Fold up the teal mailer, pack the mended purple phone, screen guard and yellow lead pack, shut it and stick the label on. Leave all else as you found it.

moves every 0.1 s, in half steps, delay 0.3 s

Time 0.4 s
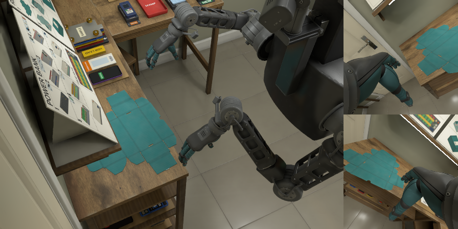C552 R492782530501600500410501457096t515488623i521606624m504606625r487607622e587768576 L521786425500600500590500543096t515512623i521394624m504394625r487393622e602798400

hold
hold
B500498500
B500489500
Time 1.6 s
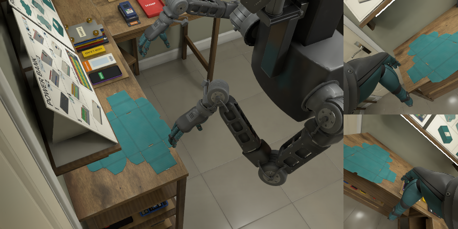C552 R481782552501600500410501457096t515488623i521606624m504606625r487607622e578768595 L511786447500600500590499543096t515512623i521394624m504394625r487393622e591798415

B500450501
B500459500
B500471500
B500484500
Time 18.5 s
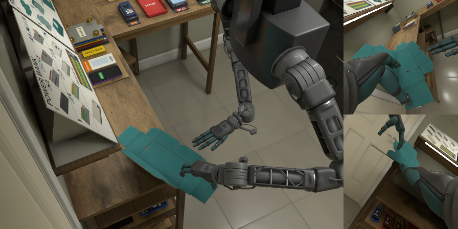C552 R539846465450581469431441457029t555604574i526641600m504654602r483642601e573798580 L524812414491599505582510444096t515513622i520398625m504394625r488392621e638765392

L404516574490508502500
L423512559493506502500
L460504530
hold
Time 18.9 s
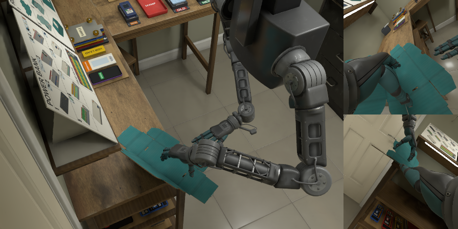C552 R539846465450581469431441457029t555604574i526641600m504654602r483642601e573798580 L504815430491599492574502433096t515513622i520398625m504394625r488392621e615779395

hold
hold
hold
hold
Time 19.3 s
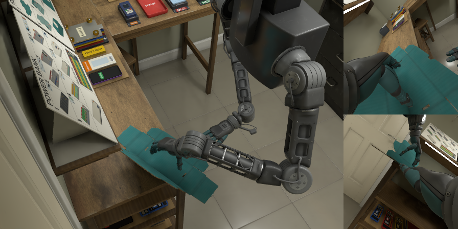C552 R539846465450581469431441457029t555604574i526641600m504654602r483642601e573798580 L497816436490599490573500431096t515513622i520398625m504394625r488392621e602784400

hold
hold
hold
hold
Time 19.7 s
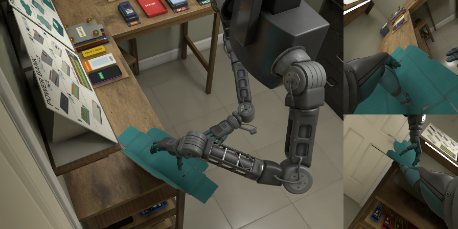C552 R539846465450581469431441457029t555604574i526641600m504654602r483642601e573799580 L497816436490599490573501431096t515513622i520398625m504394625r488392621e602784400

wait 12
Rr500499500
Rr499503496
hold
hold
R481526517500486500500 L498530493500488500500
R464546532500474500500r500503496 L497558486500476500500
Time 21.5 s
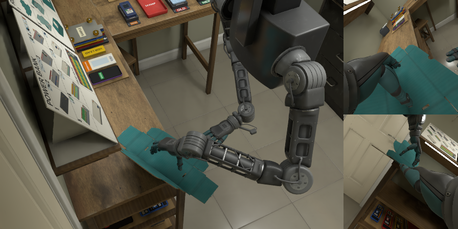C552 R539846465450581469431441457029t555604574i526641600m504654602r483640603e573799580 L497816436490599490573501431096t515513622i520398625m504394625r488392621e603784400

R457536519500480500500 L496562493500482500500
R467514488 L497546497500492500500
R475500462 L503524491
R478494462 L505514491i501496498
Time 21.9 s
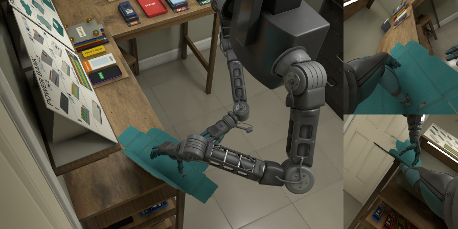C552 R536851468453581464436441450029t555604574i526641600m504654602r482642601e567799586 L497822434491599490578500438096t515513622i520398625m504394625r488392621e605786402

R486480483503500497500 Li500496499
R500460500506500494500 Lm499501501
R507450504508500491500 Lt500499500i500495498
R504448501510500487500m500499500 Lm499500501
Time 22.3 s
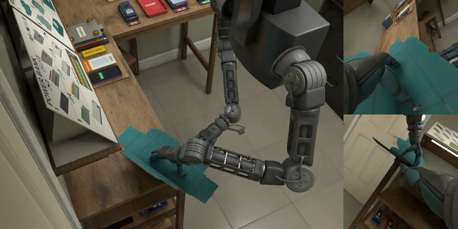C552 R529852463455581462437441449029t555604574i526641600m504654602r483642601e564800582 L496827434490599490580502441096t515513623i521396625m505393625r488392621e606787403

R500446494511500486500m500502497
R494446489512500487500m500505494 Li500501501
R488446480514502486500m501505495
R484450476514502486500i500501498m501505494 Li500502501
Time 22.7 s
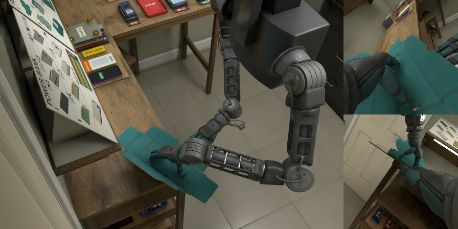C552 R530843463461586468433449445027t555604574i526642600m504649607r483642601e568799584 L496827434490599490580502441096t514513622i521392623m504393625r488392621e606787403

R477454469512500484500i500503496m501506493 Lt502498501i501502501m500500501
R470460462512500484500m502509490 Lt502497501
R467472457514500486500i501506492m502510489e466514431 Lt504496501
R465486455512500487500i501506491m502511488e445516436 Lt507496501
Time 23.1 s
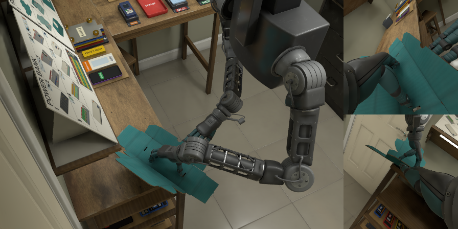C552 R529834461472593477428464441024t555604574i526639602m503647609r483642601e572799579 L496826434490599489581501441096t514514622i520393624m503393625r488392621e605787403

R467498462510500490500i501507490m502512486e447512446 Lt511496502i503503501m502501500
R470504471508500491500i502508488m502514485e455508457 Lt515497502i504504502
R476508476507500490500i502508488m502515484r500504495e461504465 Lt517497502
R480508483504500493500i502508488m503515484e467504477 Lt520497502i507505502m503502500
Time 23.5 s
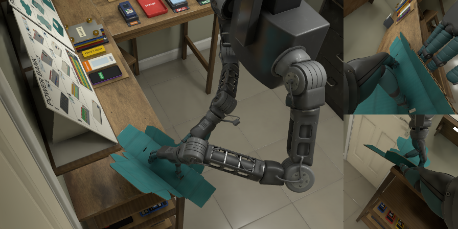C552 R525830455484598487424479438022t555604574i526637604m504644611r483642601e567802566 L495825432489599488581502441096t505512621i517392623m502392625r488392621e605786403

R499484504493500507500i501507490m503513483r500503496e488502516 Lt521498502i508505502
R522460532483498520500m502511485r500499500 Lt523498502i508506503m502503501
R545458557485498519500i501507490m501510485 Lt524498501m500501500
R555464570489500512500m500511484r499504495 Lt524497501i507507503m499500500
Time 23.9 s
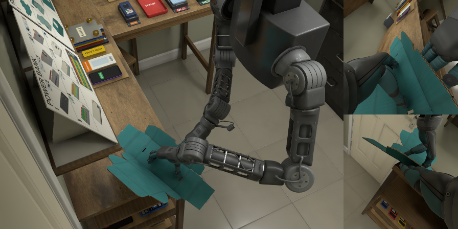C552 R522834451491599492423489437027t555604574i526639600m504652604r483642601e560803561 L495825432489599488581502441096t504512621i517392623m503392625r488392621e605786403

R532440553492500503500i500505494 Lt524497501
R496412530493498496500i500502498m500511483 Li505506502m499499500
R445422528488494483500i499499504m500507489r500503496e462502522 Lt510496501
R409452540482488469500i499498506m499496506r500499500e433502541 Lt502498500
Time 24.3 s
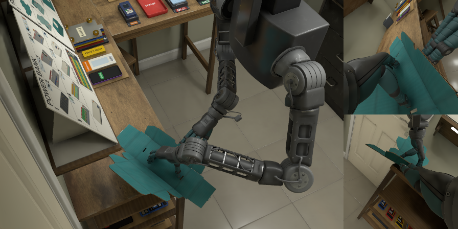C552 R529828462483597486425478438030t555604574i528645591m506653603r483640604e564802575 L495825432490599488580501440096t513513622i521393624m505394625r488392621e605786403

R392466549478486465500m499494509e432498545 Lt500499500
R398470546477488464500i500497504r500504495 Lt499498500i501501500
R399476539478488462500 Lt498497501i501499500
R393480533478488462500m500500499 Lt498497501i500499499m501500500
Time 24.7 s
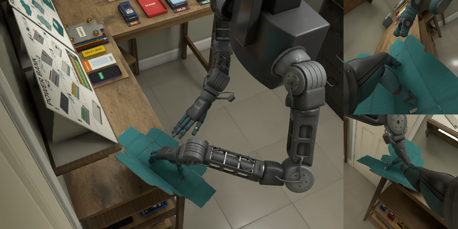C552 R520814468496597476425482436034t555604574i527647592m505660593r483641602e558801581 L495827433491599489580501441096t527513622i525397625m504393625r488392621e605787403

R386488523478488462500 Lt498496501i500498499
R380500509480488464500 Lt497496501i499498499
R373508497478490465500m500501498e419488469 Lt497496501i499497499
R371512490478490465500m500501498e424490446 Lt495496501i499497498
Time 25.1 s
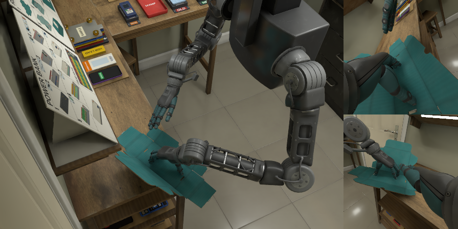C552 R498808476525589462428490431030t555604574i527643596m505654602r483642602e540799590 L496827433490599490581502441096t524513622i524397625m503393625r488392621e606787403

R377516487480490466500m500502497 Lm502501500
R381518488482492469500 Li500497498m502502501
R399516489484494473500m500503496 Lt495497501i500496498
R446508493491496486500r500499500 Lt498497501m502503501
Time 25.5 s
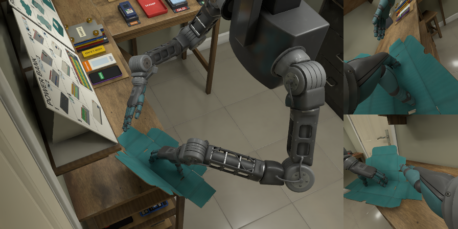C552 R472808476550572452434497425028t555604574i527643596m505651605r483642601e521796584 L496827433490599490581502441096t522512622i522396625m503392625r488392621e606787403

R487506499r499503496 Lt496496501i500495497
R503506503 Lt499497501i500494497
Lt496497501i500493496
Rt501500500i500500501m500501498r500504495 Lt499497501i500492496
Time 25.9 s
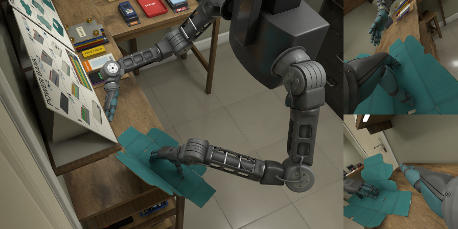C552 R452810473565556448438499422028t555604574i527643596m505651605r483641602e508791571 L496827433490599490581502441096t520512622i522396625m504392625r488392621e606787403

Rt518487505i499497503m500499501r500504495 Lt496497501i500492496m502504501
Rt530457520i497493507m500495502r501499500 Lt499497501i500493496
Rt517424534i495489508m499486503r503495503 Lt496497501i500498499
Rt478403535i495490506m499483500r504491503 Lt499497501i500501501
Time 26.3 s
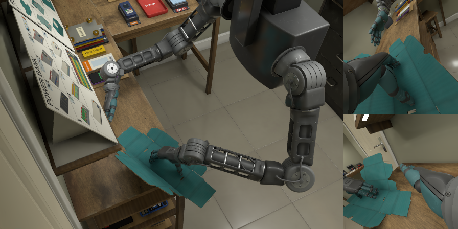C552 R453810473565556448438500422028t556604574i527644596m505650606r482642601e508791571 L496827433490599490581502441096t520512622i521393624m504392625r488392621e606787403

R501500501t437405515m500492497r504491501 Lt497497501i500502501m502504502
Rt440437497i499498501m500498497r502496499 Lt498496501
Rt465469490m500498499r501499499 Lt499496501m502505502
Rt487488492 Lt500497501
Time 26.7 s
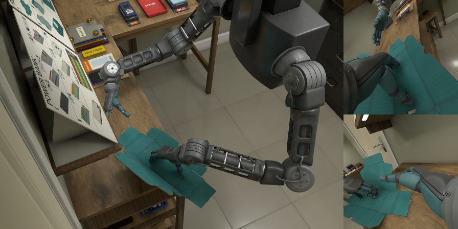C552 R453810473565556448438500422090t576528611i522632606m504634611r486636605e508791572 L496827433490599490581502441096t520512622i521392623m504392625r488392621e606787403

hold
Rt496498497 Lt500497501
Rt500500499 Lt498496501
Rt523515508i501503499m500503500 Lt497496500
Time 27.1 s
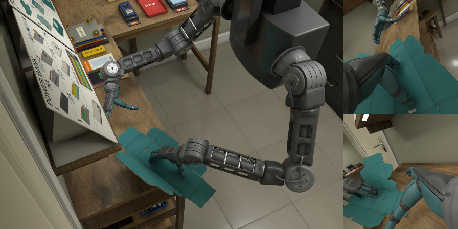C552 R453810473565556448438500422096t517465610i521630607m504630608r488631605e508791572 L496827433491599489581501441096t521512622i521393624m505392625r488392621e606787403

Rt554546508i503505497m500510500r499503499
Rt563579493i505511492m500515498r497505499 Lt497496501m501506501
Rt539599470i504508494m500518494r496511495
Rt492594460i503505496m500509497r496510494 Lt497496501
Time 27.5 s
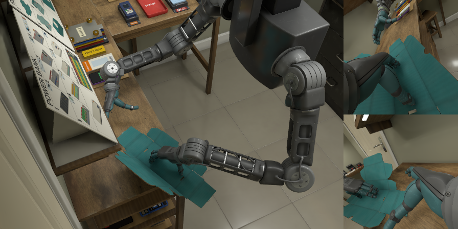C552 R453810473565556448438500422096t530472612i522632606m504633608r488631604e508791572 L496827433490599489581501441096t521512622i521393624m505392625r488392621e606787403

R501500501499500499500t471561472i501503497 Lt496495501m501505500
Rt473527490m500502498 Lt495495501
hold
R516500501503502503500t494503500 L504508499t495496500
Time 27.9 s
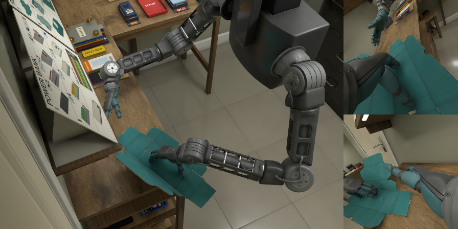C552 R453810473565556448438500422043t577588580i526642599m504651604r483644598e508791572 L496827434491599489581501441096t520513622i521393624m504393625r488392621e606787403

R558498500510508515500 L504492499t494496500i500501500
R600494502515512528500 L503478497503502497500
R626492502516514532500e588524568 L493478493513504490500t499502501m500500501
R627490500516514532500t501500500e590520556 L480488486519504483500t501503501i500499500m499496500
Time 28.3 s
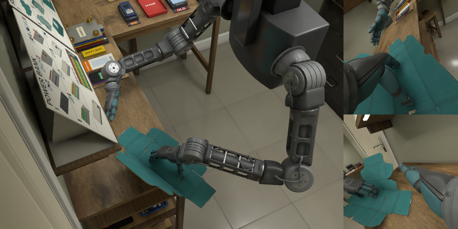C552 R455810474563558448437500423030t557603575i527644597m504653602r483645598e509792572 L496827433491599489581501441096t516510622i521393624m505394625r488392621e606787403

R626490496516514535500e593518542 L473498482524504481500
R627496498516514538500e602516526 L479508485522504483500t501501500
R626510493515514536500 L491522492514504488500
R621522486515514536500t498501500 L497532497m500499500
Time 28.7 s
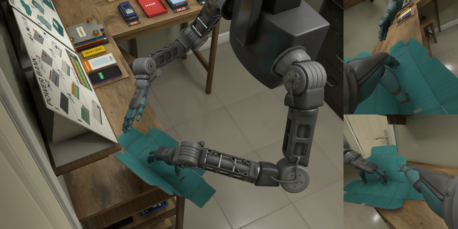C552 R480809474540577451429493430030t557603575i527644597m504653602r483645598e526797586 L494823432500600499579499439096t514512623i521393624m505395625r488392621e600785402

R611528482516514538500 L500526500
R604532481515514536500
R600536483515514536500t501500500 Lm497497501r499500500
R599538484515512536500e612472488
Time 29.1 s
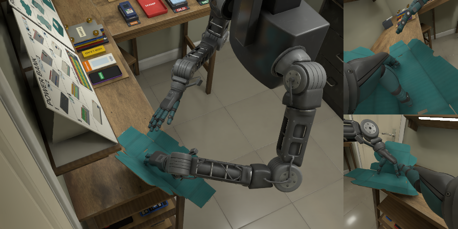C552 R505812472512590458425481437030t556604575i527644597m504653602r483645598e550800589 L491826431506599509578501437096t515512623i521393624m506395624r488393621e594785402

R596542484513512535500e562480499
R585558487509512537500t499500500e521492504 Lm497497501r499501500
R566576489504510537500t498501500e506498500 Lm496496501
R537594494493504530500t499501500e484506499
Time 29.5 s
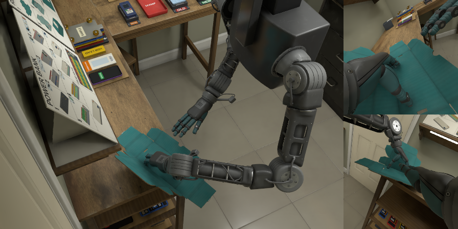C552 R526820468484593468425467443030t557603574i527644597m504654602r483645598e578796585 L492826430504599509578503437096t515512623i521393624m506395624r488392621e595786403

R504600496488500524500e462516496 Lt501500500
R481588493488500519500 Lt501501500m496496502
R473564482489500512500
R468534469 Lm495494501
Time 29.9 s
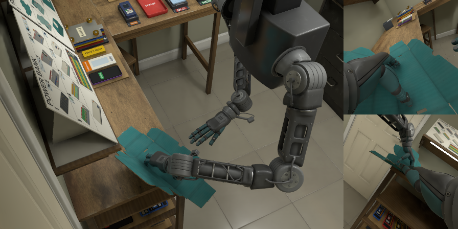C552 R537837466460586469431450448030t556604574i527644597m504654602r483645598e580795585 L492826430504599509578503437096t515512623i521393624m505394624r487393621e595786403

R468506467501500499500t499500500
R481478479507500493500 Lm495494500
R496462496510500487500 Lm495495500
R501456501511500486500 L503520503t499500500
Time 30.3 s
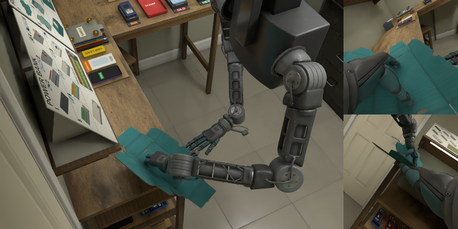C552 R531848460453581464436441451030t556604574i527644597m504654602r483645598e571799580 L492826431504599510578503437096t516513623i521393624m505395626r487393621e596786403

R499456499510500487500
R496456493508500489500e503500489 Lm498499501
R490458490510500487500m501502498e486508483 Lt500499500m499500501
R484460485512500487500m502503497e490508470
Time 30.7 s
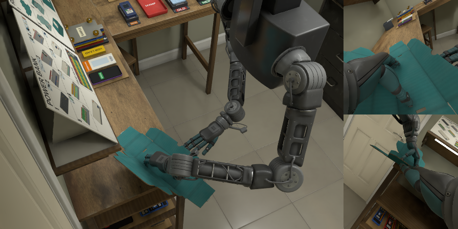C552 R530841459461587470431451447029t555604574i527644597m503652603r483645598e576798577 L491826431504599510578503437096t515513623i521393624m502390625r487393621e595786403

R483462478512500487500 Lm500501501
R478466474511502486500m502505495 Lm500502501
R475472474511500486500i501501499m502505494e481508451 Lt502498501
R483482483m502506494e477508469 Lt504498501m501504501
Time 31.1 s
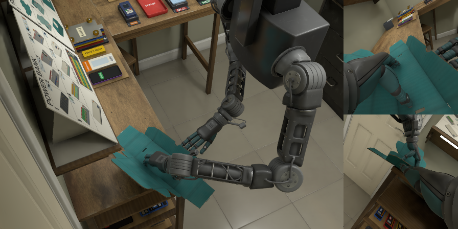C552 R529833457471593477426463444027t555604574i526643597m504649606r483645598e576799574 L491826430504600509578503437096t514514622i521393624m502390625r487393621e595786403

Rm502507492e487504488 Lm502505502
Ri500499500m502509490 Lt505498501m501505502
Rm501510488 Lm501505502
R496498499500500500500m501510487 Lt506497501m502506502
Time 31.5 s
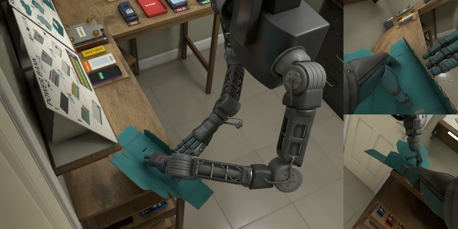C552 R526829453478596483424472442027t555604574i527644596m504647609r483645598e574800566 L491826430504600509578502437096t512514622i521393624m503390624r487393621e595786403

Rm501510487 Lm502507502
Rm501510487 Lt507496502
Rm501510486 Lm502508503
Rm501510486 Lm502509503
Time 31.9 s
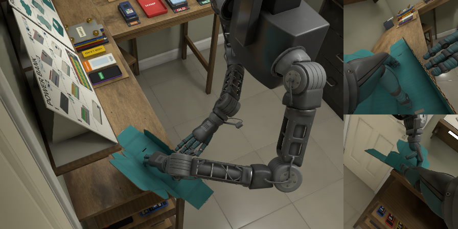C552 R526829453479596483424473442027t555604574i527643596m505649607r483645598e574800566 L490826430504600509578502438096t513514622i521393624m503390624r487393621e595786402

Rm501510486
Rm501509486 Lt506495501
Rm500509486 Lm501510502
R499500499m500508487 Lt506496501
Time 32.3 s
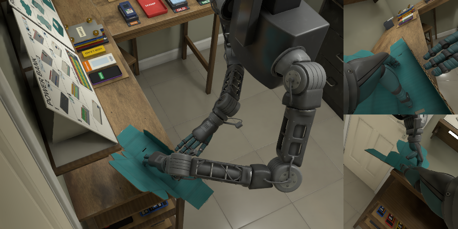C552 R526829453479596483424473442029t555604574i527643596m505652604r483645598e574800566 L490826430504600509578502438096t514514622i521393624m504390625r487393621e594785402

Rm500506488 Lt504496501m501511502
Lm502511503
Rm501505490 Lt503495502m502512503
Rm501503494 L513520504498500493500t502495502
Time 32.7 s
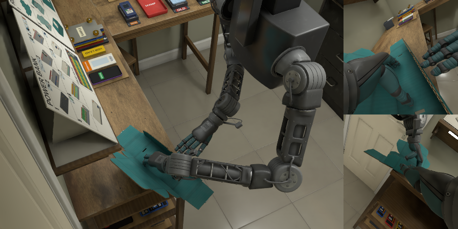C552 R526829453478596483424472442031t555604574i527643596m504657598r483645598e574800566 L490826430504600509578502438096t517513622i521393624m504391624r487393621e595786403

Rm501502497 Lt501494501
Rm501501498 Lm502513502
Rm501502498e469508503 Lt501495501
Rm501502499e432516507 Lt500496501
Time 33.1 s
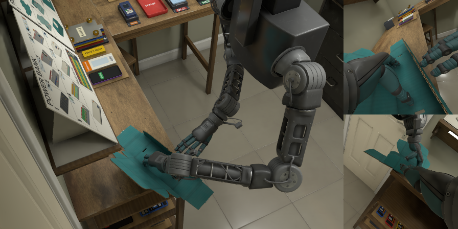C552 R526829453478596483424473442031t555604574i527643596m504657594r483645598e574800566 L490826430504600509578503438096t518512623i521393624m504391625r487393621e595786403

Rm501502499e412518507 Lt500498500m502513502
R497502503e408514503 Lt500498500
Rm501502498e408508500
Rm501503498e408502495 L510520504t499498501m501509503
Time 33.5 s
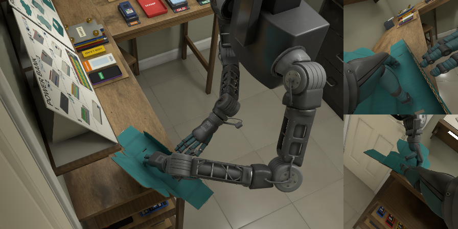C552 R526829453478596483424472442031t555604574i527643596m504656597r483645598e567802566 L490826430504600509578503438096t517511623i521393624m504394625r487393621e595786403

R496502501m500503498e409496490 Lm500507503
R496502501501502499500m500502498e412492487
Re413488483 Lt499499500m500505502
R496502501e416484480
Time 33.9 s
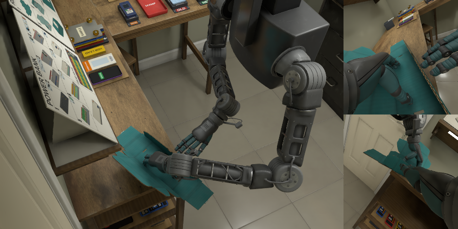C552 R526829453478596482424472441030t555604574i527643596m505655600r483645598e549803567 L491826430503599509578503438096t516509623i521393624m505397625r487393621e595786403

R494502503m499501498e418478479 Lm500504502
R493502502e420474476 Lm500503502
Re423470473
Rm498501499e429468470 Lm500502502
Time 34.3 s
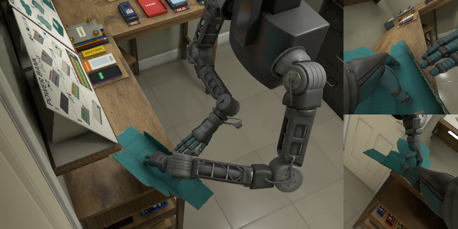C552 R527829453478596483424472441030t555604574i527643596m506655600r483645598e531801564 L491826430503599510578503438096t516509623i521393624m504397626r487393621e595786403

R490502499506504494500m498501500e447472468 Lm500501502
R489500492511508486500e478486468 Lm500501501
R486494486517508480500e495494470 Lm500500501
R483490486518506478500m497498502e490490470
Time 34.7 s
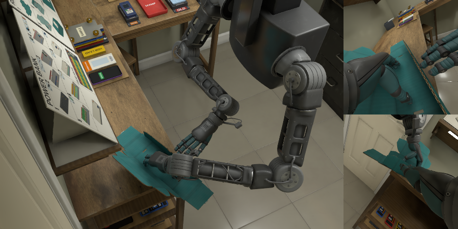C552 R527829452478596483424472441030t555604574i527643596m506655599r483645598e515795559 L491826430503599510578504438096t516508623i521393624m504396626r487393621e596786403

R480490486517504477500m496498503e484486471 Lm500500501
R477492486518504476500m496497504e488488472
R477496486518502476500 Lm500499501
R479504488515502479500m496496504
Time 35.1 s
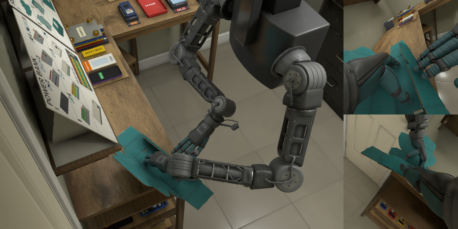C552 R525827449491599493420489441031t555604574i527643596m506657598r483645598e511793552 L491826430503599510578503438096t516508623i521393624m504395625r487393621e595786403

R480512492512504484500m498496505 Lm501499501
R483514497m499494507 Lt502501500
R486516503508502491500m499493508 Lt503501500
Rm500493508 Lm503502502
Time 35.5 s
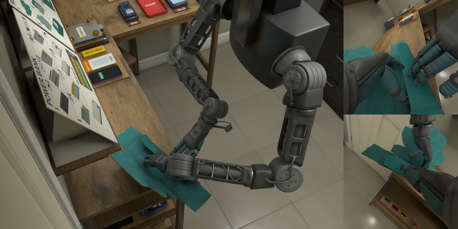C552 R523824446504600502420505440031t555604574i527643596m503657597r483645598e510791547 L491826430504600509579503438096t513508623i521393624m502392625r487393621e595786403

Rm500493508 Lt504501500m504503502
Rm501493508
Rm501492508 Lt504500500
Rm501492509 Lt504500500m504503501
Rm501492509 Lt504500500m504503501
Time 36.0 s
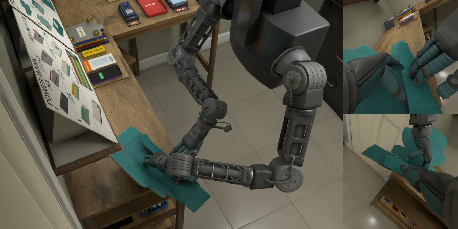C552 R523824446504600502420504441031t555604574i527643596m503656599r483645598e510790546 L491826430503600509579503438096t514508623i521393624m502392625r487393621e595786403

Lm504504501
Rm501491510 Lm505504502
Lt504500500
Rm501490510
Rm502490510 Lm504505502
Rm502490510
Rm502490511
Lt502500500
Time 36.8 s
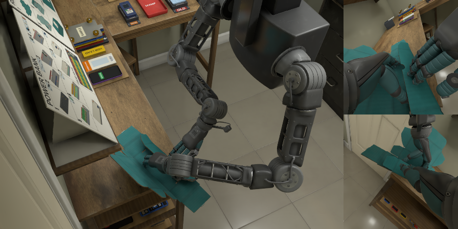C552 R522824446504600501419504441030t555604574i527643596m504655600r483645598e510790546 L490826429503600509579503439096t516509623i521393624m504392625r487393621e595786403

hold
Rm502489511 Lm504505502
Rm502490510
hold
Rm501489511
hold
Lt501499500m504506501
R496520507510502490500
R504512513501502501500
R517506522493504513500m501488511
R535512536489502520500 Lm501505502
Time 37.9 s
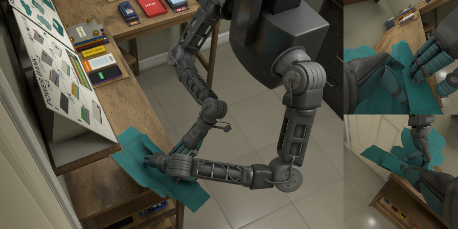C552 R522824446503600501419503441030t555604574i527643596m504654601r483645598e510790546 L490826430503600509579503439096t516509623i521393624m504393625r487393621e595786403

R546520547485502524500m500498502e506510537
R551522554485500521500m499505496e506510539
R548518551488500516500m499509492e511510535 Lm500504502
R532512533493500510500m499508492 Lm499504503
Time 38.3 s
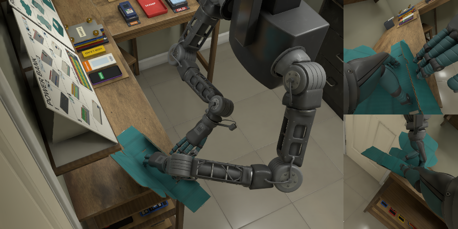C552 R525824449492600494419490443024t555604574i527643596m506643612r483645598e511792550 L491826430504600509579503438096t516509623i521393624m507394624r487393621e595786403

R513506512m500505494
hold
Rm500501499 Lt499503500m500504502
Lm499503502
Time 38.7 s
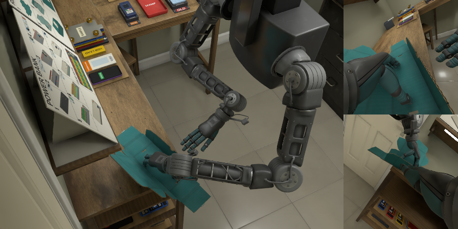C552 R534828458479596485421474445028t555604574i527643596m505651605r483645598e513794557 L491826430504599509579503438096t516509623i521393624m505394625r487393621e595786403

Lt498503500
R503502503
Lm499503501
Lm499502501
hold
